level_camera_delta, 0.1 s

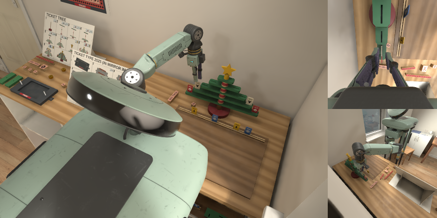R 169 800 980, 15 99 -7, -43 0 -90, 16. Base. Camera 986, 0 73 69, 100 0 0

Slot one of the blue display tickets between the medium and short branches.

R508486474500500500503 B500500500
